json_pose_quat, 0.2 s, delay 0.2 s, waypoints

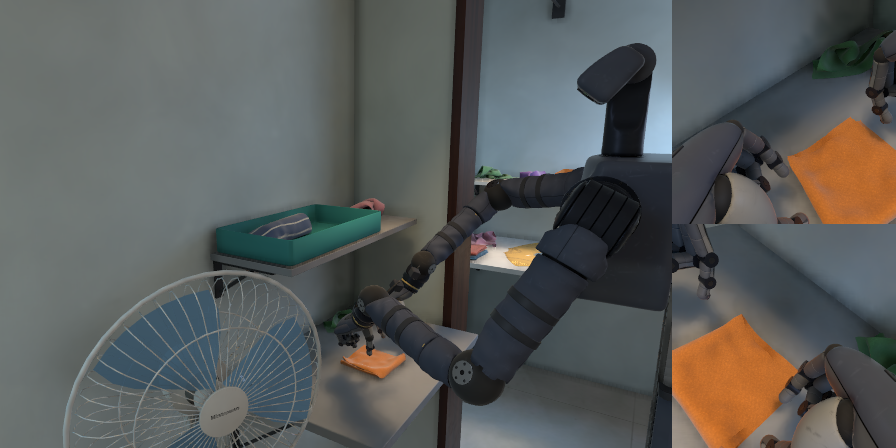R 573 -83 823, -20 23 -95, 94 31 -12, 20, tips 15 22 124, 15 71 125, 6 43 74, -10 40 66, -22 39 60. L 583 80 846, -5 -32 -95, -97 25 -3, 23, tips 15 -21 125, 15 -73 125, 7 -44 74, -10 -40 66, -21 -39 59. Base. Camera 19 1109 1419, 52 -83 -21, -85 -53 0
{"right": {"position": [0.573, -0.083, 0.823], "rotation": [0.153, -0.585, -0.796, -0.034], "gripper": 0.020, "thumb": [0.015, 0.022, 0.124], "index": [0.015, 0.071, 0.125], "middle": [0.006, 0.043, 0.074], "ring": [-0.010, 0.040, 0.066], "little": [-0.022, 0.039, 0.060]}, "left": {"position": [0.583, 0.080, 0.846], "rotation": [0.118, 0.601, -0.783, 0.111], "gripper": 0.023, "thumb": [0.015, -0.021, 0.125], "index": [0.015, -0.073, 0.125], "middle": [0.007, -0.044, 0.074], "ring": [-0.010, -0.040, 0.066], "little": [-0.021, -0.039, 0.059]}, "base": [0.000, 0.000, 0.000]}

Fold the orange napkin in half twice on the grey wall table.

{"right": {"position": [0.600, -0.094, 0.817], "rotation": [0.195, -0.533, -0.822, -0.046], "index": [0.014, 0.071, 0.125], "little": [-0.021, 0.039, 0.060]}, "left": {"position": [0.604, 0.058, 0.823], "rotation": [0.129, 0.657, -0.733, 0.115], "gripper": 0.017, "thumb": [0.015, -0.025, 0.124], "index": [0.015, -0.069, 0.124], "middle": [0.006, -0.043, 0.074], "ring": [-0.010, -0.040, 0.064]}}
